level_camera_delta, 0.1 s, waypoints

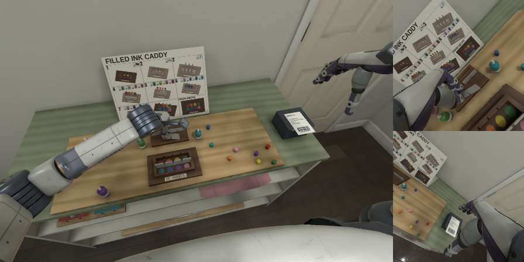R 349 302 348, 0 100 0, -22 0 98, 96, tips 15 -12 123, 21 106 124, 4 106 125, -13 107 122, -28 104 102. L -120 555 409, 0 100 0, -2 0 -100, 0, tips 15 -38 125, 24 -52 126, 6 -53 125, -10 -41 57, -22 -41 52. Base. Camera 1448, 0 80 60, 100 0 0

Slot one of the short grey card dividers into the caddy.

R500500500 L509502493500519500500t501491497i498505498m500505497r501501501l501501501 B500501500
